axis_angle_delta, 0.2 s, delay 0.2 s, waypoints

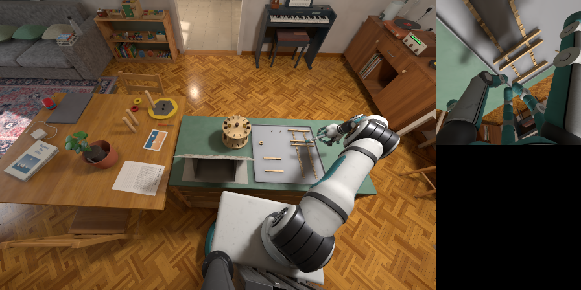R 707 -335 135, 26 20 -94, 94 19 30, 14, tips 0 -15 146, 113 -37 129, 8 12 147, -9 12 147, -109 -35 133. Base. Camera 10 198 995, 50 11 -86, 20 -98 0

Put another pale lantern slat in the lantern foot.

position: 0.4 -2.9 -6.5; rotation: 0.36 -0.30 -0.88 2.4; gripper: 1.4; thumb: 0.0 0.0 0.0; index: 0.0 0.0 0.0; middle: 0.0 -0.1 0.0; ring: 0.0 0.0 0.0; little: -0.5 -0.1 -0.5
base: 0.0 0.0 0.0
